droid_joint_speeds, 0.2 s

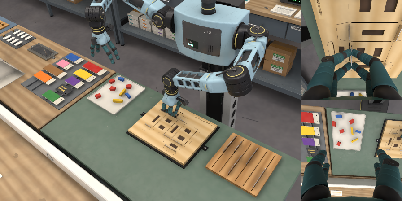R joints 3 114 10 114 -63 91 115, 379 -378 295, 0 0 -100, 0 100 0, 112, tips 19 -66 131, 19 66 131, -19 66 131, -19 -66 131. L joints 91 15 -108 108 -95 68 89, 351 -31 60, -1 -8 -100, 100 -8 0, 0, tips 18 5 130, 19 -6 130, -19 -6 130, -19 6 130. Torso joints 771. Base. Camera 1202 594 1124, -55 -48 -68, -58 81 -10

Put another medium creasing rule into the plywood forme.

[0.00, 0.00, 0.00, 0.00, 0.00, 0.00, 0.00, 0.00, 0.000, 0.000, 0.000, 0.000, 0.000, 0.000, 0.000, 0.000, 0.000, 0.000, 0.000, 0.000, -0.03, -0.01, -0.04, 0.03, -0.06, -0.03, 0.06, 1.00, 0.000, 0.000, 0.000, 0.000, 0.000, 0.000, 0.000, 0.000, 0.000, 0.000, 0.000, 0.000, 0.000, 0.000, 0.000, 0.00]
